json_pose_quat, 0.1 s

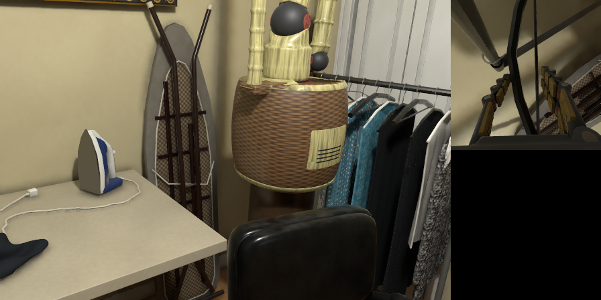R 381 -298 431, 92 -12 -38, -28 48 -83, 61. Camera -987 1000 699, 76 -57 -32, -59 -81 4
{"arm": {"position": [0.381, -0.298, 0.431], "rotation": [0.452, -0.393, 0.733, -0.322], "gripper": 0.061}}

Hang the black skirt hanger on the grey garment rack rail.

{"arm": {"position": [0.382, -0.299, 0.431], "gripper": 0.095}}
